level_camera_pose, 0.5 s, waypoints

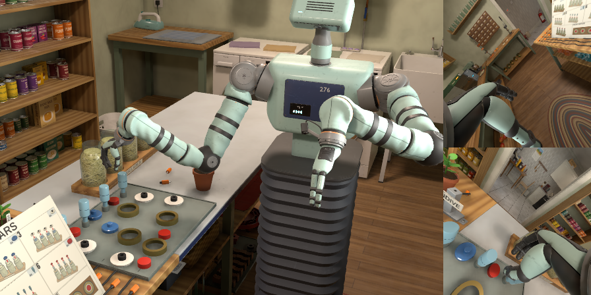R -347 730 1562, 0 100 1, -82 -1 57, 24, tips 13 21 105, 18 57 105, 3 57 105. L 242 579 1107, 0 100 0, 34 0 94, 81, tips 13 10 103, 18 -89 104, 3 -90 105. Base. Camera 901, 1 39 92, 100 -2 0
R413683641500600501418499557024t500500500i500500500m500500500 L561645527500600500534500594081t500500500i500500500m500500500 B500500500

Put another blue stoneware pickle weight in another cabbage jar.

R415701609500600499403500523024t499500500
